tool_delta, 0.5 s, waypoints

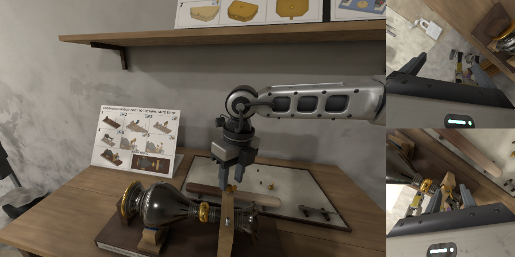R 98 282 317, -1 100 1, 85 1 53, 44. L -358 154 185, 0 100 0, 98 0 19, 110. Base. Camera 463, 0 39 92, 100 0 0

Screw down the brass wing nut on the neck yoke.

R513530501500498500500 L500500500 B500500500
